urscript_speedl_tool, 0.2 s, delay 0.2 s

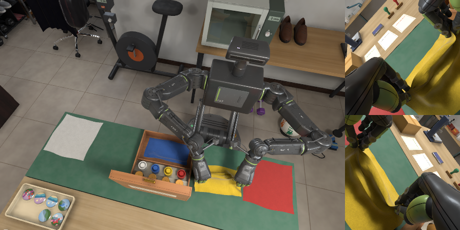R 165 1036 297, 1 100 -3, 36 -3 -93, 0, tips 15 37 124, 21 48 125, 3 45 124, -13 47 122, -27 49 110. L 328 1035 282, -2 100 -2, 46 3 89, 0, tips 15 -33 124, 21 -47 125, 2 -47 125, -13 -47 122, -28 -49 110. Base. Camera 1864, 1 84 54, 100 -1 0

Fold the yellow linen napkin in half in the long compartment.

speedl(in_tool([-0.003, -0.004, -0.099, 0.00, -0.03, 0.12]), a=5) # right
rq_move(255) # right
set_thumb([0.000, 0.000, 0.000]) # right
set_index([0.000, 0.000, 0.000]) # right
set_middle([0.000, 0.000, 0.000]) # right
set_ring([0.000, 0.000, 0.000]) # right
set_little([0.000, 0.000, 0.000]) # right
speedl(in_tool([0.001, 0.004, -0.097, 0.02, -0.03, 0.09]), a=5) # left
rq_move(254) # left
set_thumb([0.000, 0.000, 0.000]) # left
set_index([0.000, 0.000, 0.000]) # left
set_middle([0.000, 0.000, 0.000]) # left
set_ring([0.000, 0.000, 0.000]) # left
set_little([0.000, 0.000, 0.000]) # left
set_base([0.000, 0.000, 0.00])
